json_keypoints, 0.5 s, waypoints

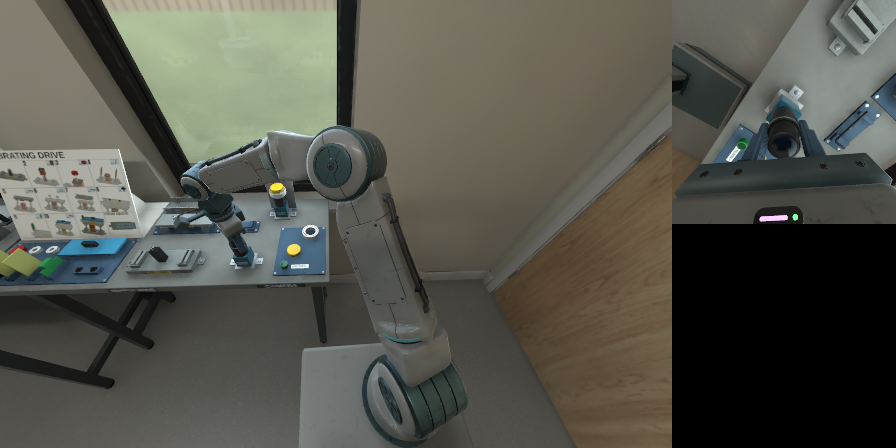R 436 408 901, 1 -1 -100, 76 65 0, 42. Base. Camera 4 145 1420, 69 -5 -73, -7 -100 0
{"arm": {"points": [434.7, 409.0, 1020.7, 412.8, 387.7, 900.6, 459.5, 428.0, 900.8]}, "base": [0.0, 0.0, 0.000]}

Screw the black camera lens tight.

{"arm": {"points": [431.5, 408.6, 1024.5, 397.0, 413.4, 903.9, 470.3, 406.2, 905.1]}, "base": [0.0, 0.0, 0.001]}
